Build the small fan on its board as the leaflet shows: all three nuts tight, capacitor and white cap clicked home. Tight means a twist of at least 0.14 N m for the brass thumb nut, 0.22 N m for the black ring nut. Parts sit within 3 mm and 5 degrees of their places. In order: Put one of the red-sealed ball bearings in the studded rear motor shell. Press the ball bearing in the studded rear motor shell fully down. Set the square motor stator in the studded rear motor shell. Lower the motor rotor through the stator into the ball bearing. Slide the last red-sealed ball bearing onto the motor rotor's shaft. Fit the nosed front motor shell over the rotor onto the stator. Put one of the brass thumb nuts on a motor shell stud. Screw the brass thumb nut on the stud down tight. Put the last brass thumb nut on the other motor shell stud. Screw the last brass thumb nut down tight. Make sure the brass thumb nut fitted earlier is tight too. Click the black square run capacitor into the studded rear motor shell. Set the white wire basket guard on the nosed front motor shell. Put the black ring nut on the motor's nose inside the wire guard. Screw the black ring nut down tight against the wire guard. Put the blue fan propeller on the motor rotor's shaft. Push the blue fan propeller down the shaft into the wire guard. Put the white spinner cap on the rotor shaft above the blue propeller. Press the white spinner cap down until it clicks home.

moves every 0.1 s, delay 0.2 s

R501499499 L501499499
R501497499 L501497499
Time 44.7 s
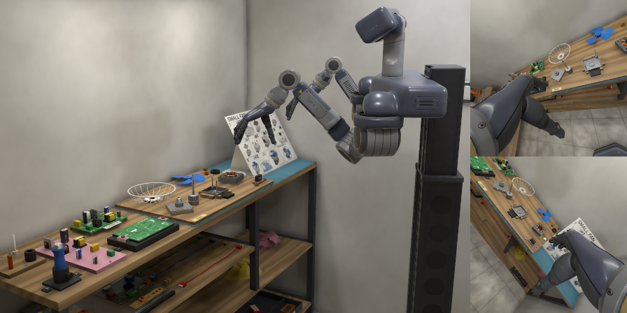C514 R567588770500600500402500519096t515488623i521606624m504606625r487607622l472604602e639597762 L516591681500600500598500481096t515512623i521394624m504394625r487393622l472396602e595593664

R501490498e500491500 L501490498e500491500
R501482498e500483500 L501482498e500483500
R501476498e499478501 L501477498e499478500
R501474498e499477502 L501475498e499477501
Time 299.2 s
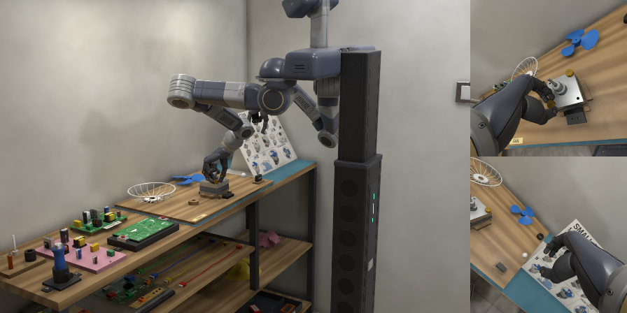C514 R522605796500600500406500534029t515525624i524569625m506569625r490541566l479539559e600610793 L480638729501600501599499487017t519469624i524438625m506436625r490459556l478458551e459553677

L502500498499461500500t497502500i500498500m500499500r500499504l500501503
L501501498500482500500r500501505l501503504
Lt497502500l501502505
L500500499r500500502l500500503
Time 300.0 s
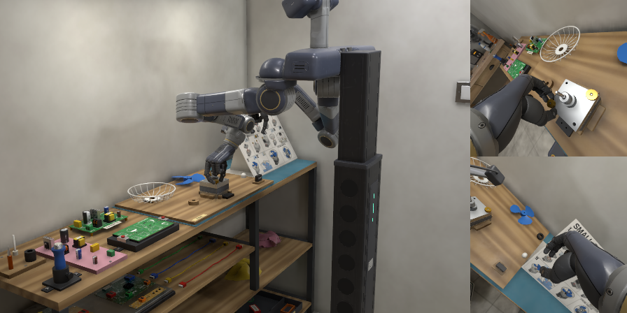C514 R522605796500600500406500534029t515525624i524569625m506569625r490541566l479539559e600610793 L480638729501600500586499550019t515470624i524436626m506437626r490460564l478461559e462563684

Lt501484495i498508497m500508496r500499499l500500499
Lt503470488i497515495m500515493r500500497l501500497
L501499499500502500500t505462480i497520492m499519490
L501499499500511500500r500500497l501499497e499493499
L500499499500520500500i497520492r500500497
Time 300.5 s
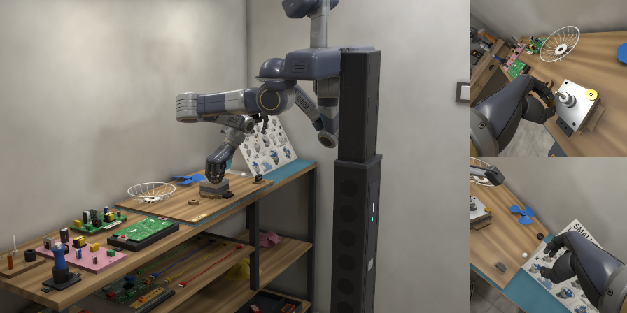C514 R522605796500600500406500534029t515525624i524569625m506569625r490541566l479539559e600610793 L480639729501600500587499550011t516465624i523440625m506440625r490460564l479461558e462563684

L499499499500524500500t503465481i496521491m502514493r500500497l500500498e496484493
L499499498500525501500t502467483i495520492m503513494r500500497l500500498
L499499499501526501500t499470485i495517493m502511495r500500497l500500498
L498500501501526500500t496474488i495516494m501508496l500499498
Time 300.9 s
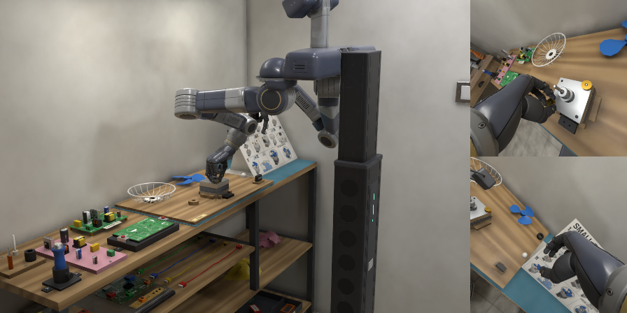C514 R522605796500600500406500534029t515525624i524569625m506569625r490541566l479539559e600610792 L481639728501600499598500522006t520463623i526440625m504445623r491460561l479460555e460557681

L498500502500526499500t492479491i495514495m501503498r499499498l500499498e496482485
L499500502500526499500t489483493i496512496m501499500l500499498
L500500503501526500500t488486495i497510497m501495501r500499498
L500500503501524500500t491488495i498510497m501494502r500499499l500499499e498485485
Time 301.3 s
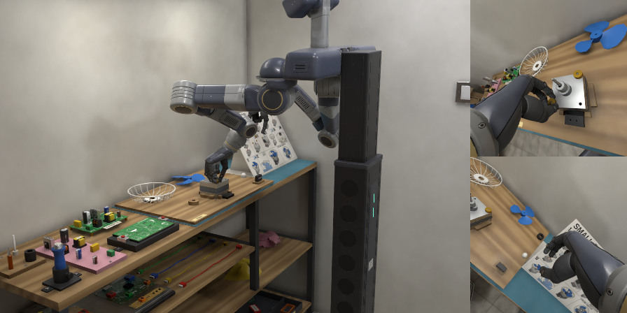C514 R522605796500600500406500534029t515525624i524569625m506569625r490541566l479539559e600610793 L480638728500600500599500488006t524464623i525438626m505448623r490460558l479459552e459552676

L501500503500516500500t497488496m501494502
Lt504488496i498514495m501497501r500498499
Lt507482493i497516494m500505497
Lt509478491i497517493m499508496
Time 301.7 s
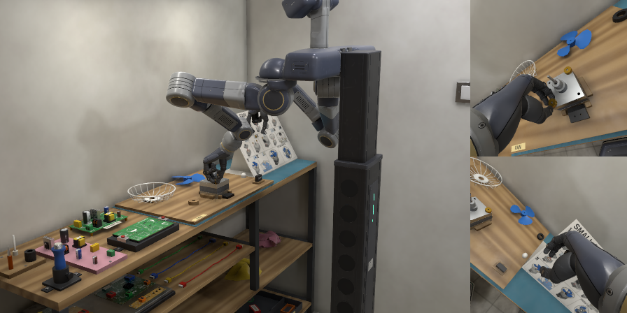C514 R522605796500600500406500534029t515525624i524569625m506569625r490541566l479539559e600610793 L480638728500600500590500457007t509463622i524438626m506443624r490459557l478458551e458546670

L502500502501500499500t507483494i498512496m499505498
Lt502494499i499504499m500501500
L502499502t500501500i500499500m501497501
Lt500502500i500497500m501496500
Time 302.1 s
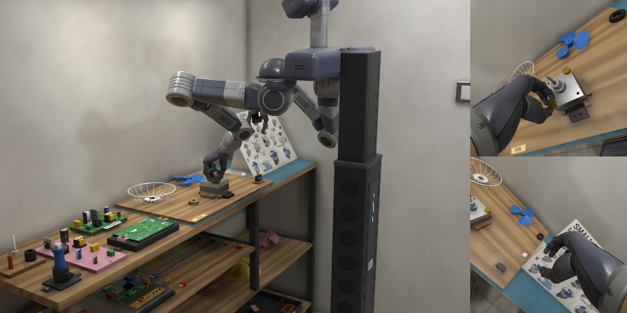C514 R522605796500600500406500534029t515525624i524569625m506569625r490541566l479539559e600610793 L480639728500600500590500457006t509463623i525440625m506445623r490457556l478458551e458546670

Lt501503500i500496500m500496500
Lt501503500m500496500
Li500499500m500497500
hold
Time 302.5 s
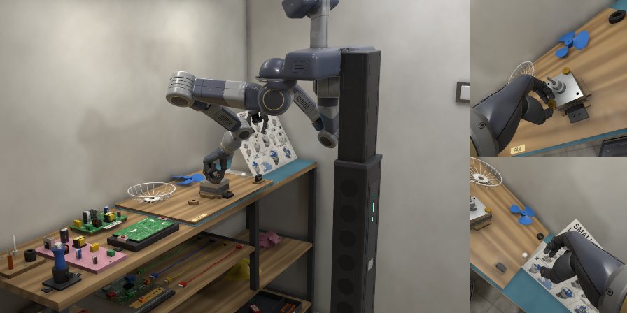C514 R522605796500600500406500534029t515525624i524569625m506569625r490541566l479539559e600610793 L480638728500600500590500457013t508466623i524436625m506440624r490457556l478458551e458546670

hold
L500499499500498500500
L500499499500494500500
L500499500500480500500e502512514
